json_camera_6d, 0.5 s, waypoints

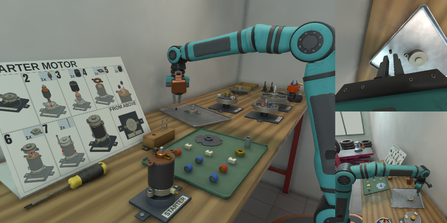R 45 -53 1163, -3 96 29, 100 3 0, 13. Camera 339, 3 -96 -29
{"arm": {"position": [0.045, -0.053, 1.163], "rotation": [0.013, -0.285, 0.958, 1.000, 0.029, -0.005], "gripper": 0.013}}

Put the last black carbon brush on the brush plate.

{"arm": {"position": [0.045, -0.024, 1.172], "rotation": [0.022, -0.284, 0.959, 0.999, 0.031, -0.013], "gripper": 0.013}}
